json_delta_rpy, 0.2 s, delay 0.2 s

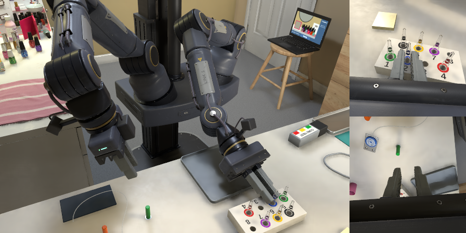R 502 -447 133, 16 30 -94, -88 47 0, 22. L 663 -188 42, 93 1 -36, 1 -100 0, 10. Camera 911 -607 558, -69 45 -57, 54 84 1

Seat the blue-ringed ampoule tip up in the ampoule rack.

{"left": {"grip": 0.23}}
